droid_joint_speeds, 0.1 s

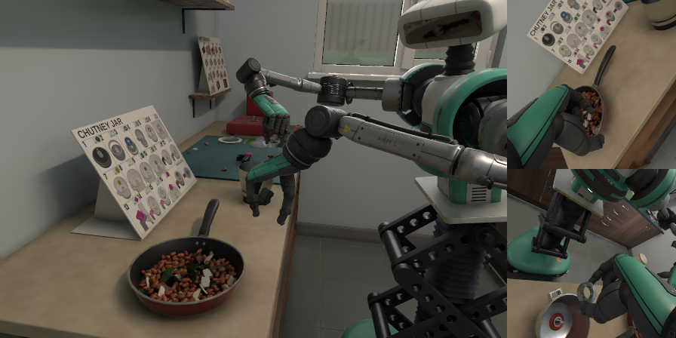R joints 96 24 -73 68 119 -109 -100, 498 -72 994, 3 6 -100, -88 47 0, 19, tips 15 23 124, 15 69 125, 6 45 62, -10 43 56, -22 42 51. L joints -1 84 14 125 77 -60 12, 463 313 943, 3 6 -100, -92 39 0, 25, tips 15 -19 124, 15 -75 126, 7 -44 74, -10 -40 66, -21 -39 59. Torso joints 215. Base. Camera 394 933 1244, 15 -94 -32, -99 -17 3

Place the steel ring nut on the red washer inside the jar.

[0.01, 0.01, 0.01, 0.02, 0.01, 0.00, 0.01, 0.96, 0.000, 0.000, 0.000, 0.000, 0.000, 0.000, 0.000, 0.000, 0.000, 0.000, 0.000, 0.000, 0.000, 0.000, 0.000, 0.61, -0.76, -0.45, 0.15, -0.55, -0.56, -0.11, 0.73, 0.000, 0.000, 0.000, 0.000, 0.000, 0.000, 0.000, 0.000, 0.000, 0.000, 0.000, 0.000, 0.000, 0.000, 0.000, -0.003, 0.000, 0.000, 0.00]
